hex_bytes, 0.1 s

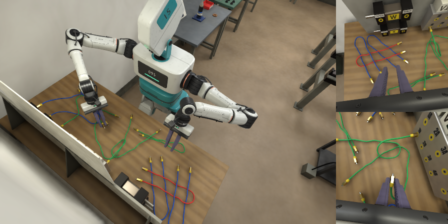R -299 977 567, 18 94 -28, -84 0 -54, 15. L 88 855 384, -20 93 -30, -83 0 56, 26. Base. Camera 1095, 8 82 57, 100 -9 0

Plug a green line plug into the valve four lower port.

8308688047567F69A0FFF800800800800800800CBB800800800
